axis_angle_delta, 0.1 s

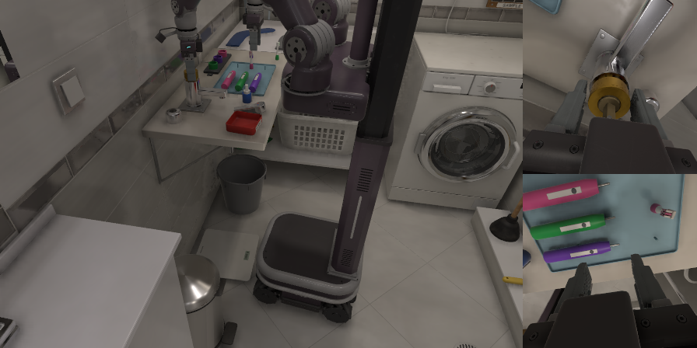R 356 -295 1005, 0 0 -100, 10 -99 0, 54. L 496 4 985, 0 0 -100, -44 90 0, 58. Base. Camera -89 1100 1491, 23 -76 -62, -96 -29 1

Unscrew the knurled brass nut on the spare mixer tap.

right position: 0.0 0.0 0.0
left position: 0.0 0.0 0.1; rotation: 0.00 0.00 -1.00 16.5; gripper: 1.8
base: 0.0 0.0 0.0
